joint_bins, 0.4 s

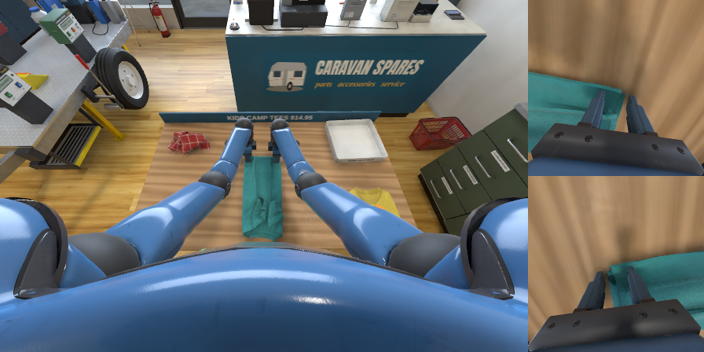R joints -15 38 48 0 -86 -75, 626 -66 21, 0 0 -100, -100 -2 0, 40. L joints -13 38 48 0 -86 -76, 631 84 20, 0 0 -100, 100 1 0, 40. Torso joints 701. Base. Head 0 62. Camera 95 0 807, 47 0 -88, 0 -100 0

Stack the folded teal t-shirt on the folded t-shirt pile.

128 128 127 128 130 128 110 128 128 127 128 129 128 107 128 128 128 128 128 128
